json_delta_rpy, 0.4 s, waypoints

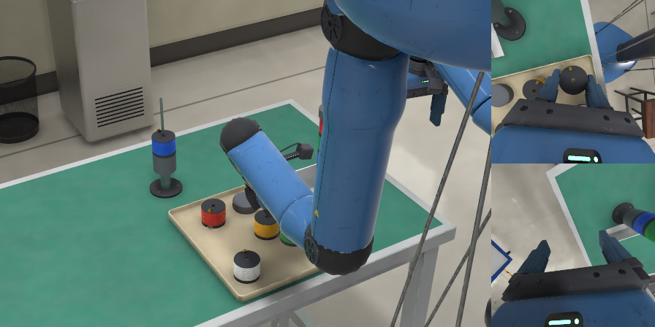R 521 -141 182, 0 0 -100, 0 100 0, 94. L 398 167 81, -8 -43 -90, -98 20 -1, 49. Base. Camera -734 646 1045, 79 -27 -56, -32 -95 1

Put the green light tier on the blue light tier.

{"right": {"position": {"x": 0.5, "y": 0.2, "z": -0.2}}, "left": {"position": {"x": 88.3, "y": 51.2, "z": 69.7}, "rotation": {"roll": 0.0, "pitch": 0.5, "yaw": 25.7}, "grip": 0.41}, "base": {"forward": 0.1, "left": 0.0, "turn_left": 0.0}}
